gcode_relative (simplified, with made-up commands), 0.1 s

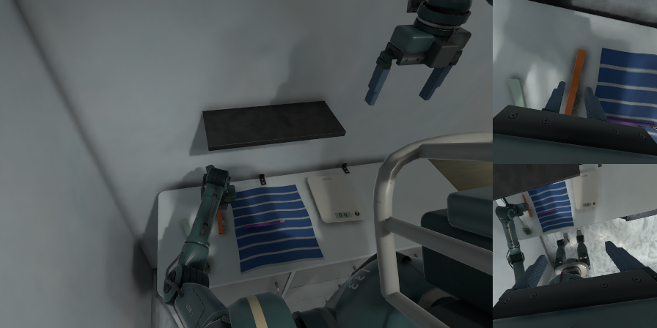R 396 -130 591, 0 0 -100, 0 -100 0, 110. L 573 209 48, 20 -1 -98, -7 -100 -1, 37. Base. Camera 18 263 864, 66 -18 -73, -21 -98 4

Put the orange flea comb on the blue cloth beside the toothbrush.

T2 G91 G1 X1.5 Y1.3 Z-9.9 A0.0 B0.1 C-0.8 S36.8
